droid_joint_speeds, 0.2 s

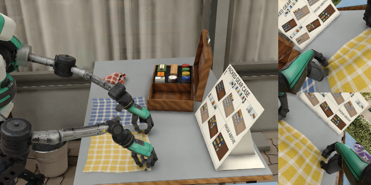R joints 80 47 -83 72 63 -46 28, 672 -280 834, 1 0 -100, 100 9 1, 14, tips 16 36 122, 23 66 124, 6 65 123, -10 40 63, -21 39 57. L joints 81 0 -82 46 46 -57 49, 680 -46 834, 0 0 -100, -99 11 0, 13, tips 16 -36 121, 23 -65 124, 6 -64 123, -10 -40 63, -21 -39 57. Torso joints 234. Base. Camera 621 -1340 1702, 4 89 -46, 100 -6 -3

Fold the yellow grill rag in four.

[0.00, -0.01, 0.00, -0.01, 0.00, 0.00, -0.01, 0.79, -0.007, -0.061, 0.020, 0.004, 0.031, 0.010, 0.000, 0.024, 0.014, 0.000, -0.001, 0.017, -0.004, 0.000, 0.018, 0.00, -0.01, 0.00, -0.02, 0.00, 0.00, -0.01, 0.89, -0.002, 0.019, 0.010, 0.002, -0.005, 0.003, 0.000, 0.000, 0.000, 0.000, 0.000, -0.005, 0.000, -0.005, -0.004, 0.000, 0.000, 0.000, 0.00]
